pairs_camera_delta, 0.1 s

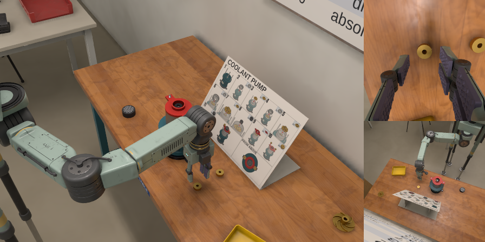R 52 177 1252, 0 73 68, 87 -33 36, 43. Base. Camera 1809, 0 -73 -68

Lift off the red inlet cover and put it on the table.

position x=-3 y=-43 z=-27 rotation rx=+0.0 ry=-0.1 rz=+0.1 grip=+14 | base forward=+0 left=+0 turn_left=+0.0
